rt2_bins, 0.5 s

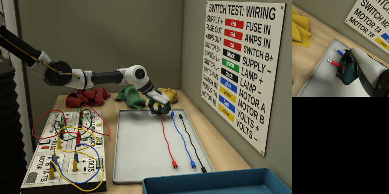R 621 -464 9, 5 6 -100, 74 -67 0, 0, tips 18 37 106, 20 53 107, 7 44 68, -10 40 61, -21 40 55. Base. Camera -280 -1316 503, 66 69 -31, 72 -69 0

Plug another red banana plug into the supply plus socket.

0 128 128 152 128 128 128 255 128 129 128 128 128 128 128 128 124 128 129 126 128 129 126 128 128 128
